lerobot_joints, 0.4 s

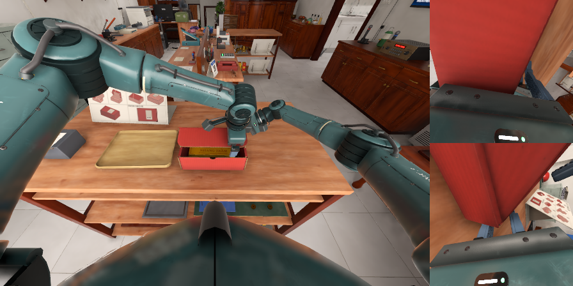R joints 71 25 -82 46 138 -67 -1, 601 -76 55, -2 85 -53, -2 53 85, 31. L joints 107 1 -112 90 85 -68 1, 485 -62 120, 38 0 -93, 93 0 38, 110. Torso joints 371. Base. Head 0 46. Camera 110 0 480, 70 0 -71, 0 -100 0
{"right_j1.pos": 71.0, "right_j2.pos": 24.5, "right_j3.pos": -82.4, "right_j4.pos": 45.7, "right_j5.pos": 137.8, "right_j6.pos": -66.6, "right_j7.pos": -0.5, "right_grip.pos": 28, "left_j1.pos": 107.5, "left_j2.pos": 1.0, "left_j3.pos": -111.9, "left_j4.pos": 89.8, "left_j5.pos": 85.0, "left_j6.pos": -68.0, "left_j7.pos": 0.6, "left_grip.pos": 100, "t1.pos": 370.6, "forward.pos": 0.0, "left.pos": 0.0, "turn_left.pos": 0.0, "pan.pos": 0.0, "tilt.pos": 45.6}

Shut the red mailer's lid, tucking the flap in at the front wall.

{"right_j1.pos": 71.1, "right_j2.pos": 24.3, "right_j3.pos": -82.5, "right_j4.pos": 45.5, "right_j5.pos": 137.8, "right_j6.pos": -67.5, "right_j7.pos": -0.9, "right_grip.pos": 28, "left_j1.pos": 110.1, "left_j2.pos": 1.8, "left_j3.pos": -110.2, "left_j4.pos": 91.0, "left_j5.pos": 89.1, "left_j6.pos": -69.8, "left_j7.pos": -0.6, "left_grip.pos": 100, "t1.pos": 370.0, "forward.pos": -0.1, "left.pos": -0.2, "turn_left.pos": 0.0, "pan.pos": 0.0, "tilt.pos": 45.5}
